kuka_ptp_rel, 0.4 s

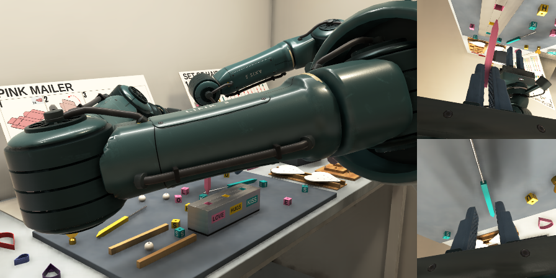R joints 100 12 -119 69 -81 91 -25, 530 -154 66, -8 -41 -91, 98 -20 1, 25. L joints 71 58 -76 111 127 -47 -57, 423 77 159, 0 -87 -49, 100 0 -1, 8. Torso joints 338. Base. Camera -101 686 370, 63 -75 -22, -76 -65 1

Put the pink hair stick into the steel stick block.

L: PTP_REL {A1 -1.05, A2 -0.11, A3 -0.16, A4 -0.13, A5 -0.50, A6 0.59, A7 -0.73}
L: GRIP(4.9)
